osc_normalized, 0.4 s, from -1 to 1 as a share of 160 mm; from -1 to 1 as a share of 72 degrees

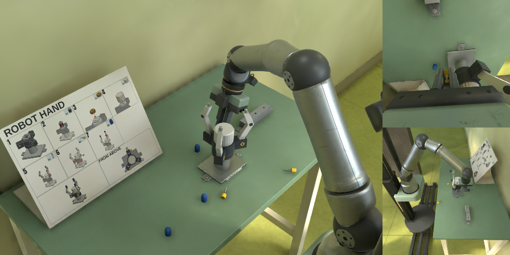R 554 -104 102, 0 30 -95, -100 1 0, 12. Base. Camera -166 775 1073, 53 -54 -65, -72 -70 0

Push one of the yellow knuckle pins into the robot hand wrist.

[0.005, 0.057, 0.001, 0.000, 0.000, 0.000, 0.99, 0.000, 0.000, 0.000]
